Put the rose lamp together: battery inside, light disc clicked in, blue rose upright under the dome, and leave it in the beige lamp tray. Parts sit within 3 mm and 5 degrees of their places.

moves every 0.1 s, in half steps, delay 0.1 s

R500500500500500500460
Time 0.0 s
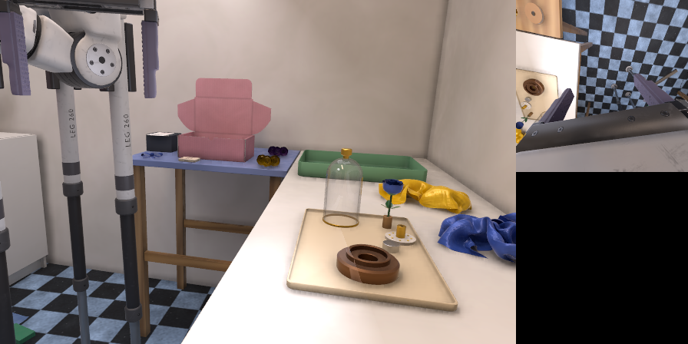C513 R454504343501600499402501481110e367461366

R513506506499496498460
R533516515497490497460
R557526526493480494500
R577534535492474492500
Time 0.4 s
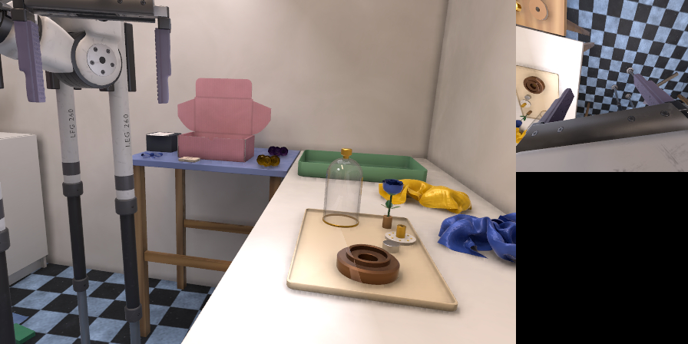C513 R459506345503600498403502476106e369461365

R587540540490472489460
R590542541490470489460
R592540542490468489500
R594540542490470489500
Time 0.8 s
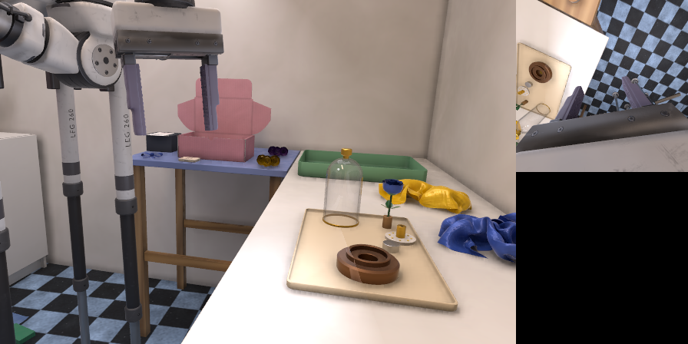C513 R478515354511599492410506456070e379465359

R592540542490470489500
R592540543491470487500
R592540543491470487500
R592540542489470489500
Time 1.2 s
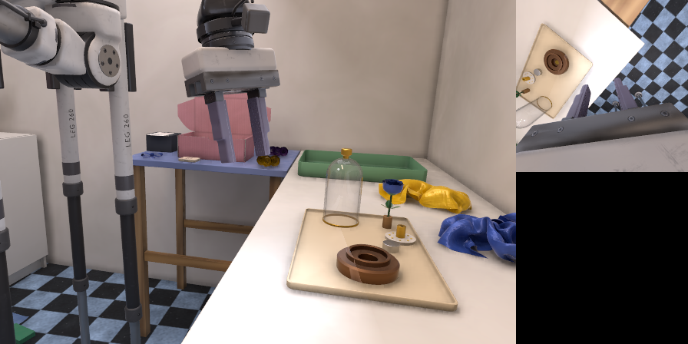C513 R497523363521597489423509437044e394468353

R592540542489470489500e578530486
R592540543490468489500
R592542543490468489500
R592540542490470489500
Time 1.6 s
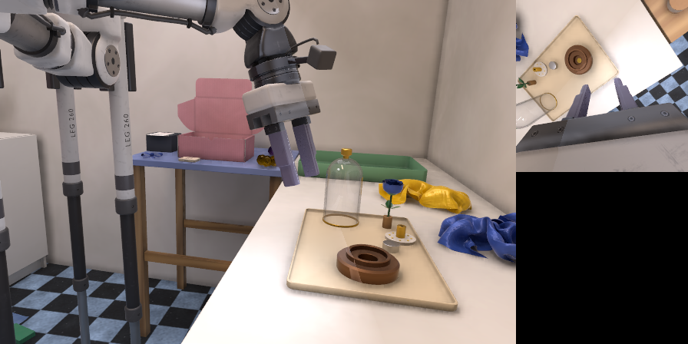C513 R517532372530594488440509420044e411474350

R592540543491470487500
R592540543491470487500
R592540543490470489500
R592538542489470489500
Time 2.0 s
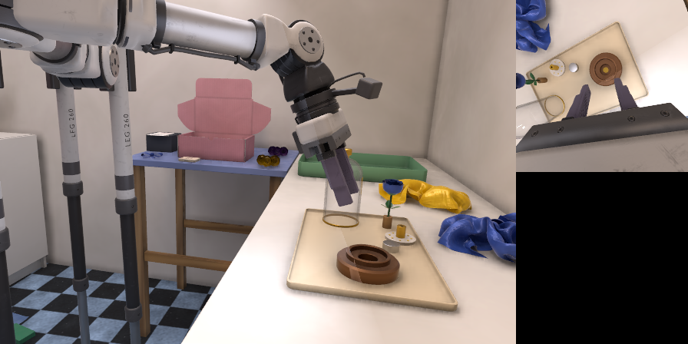C513 R537541381540591489460507408044e428480350

R590538541489470489500
R589538540490470489500
R576534535492476490500
R557526526494482492500
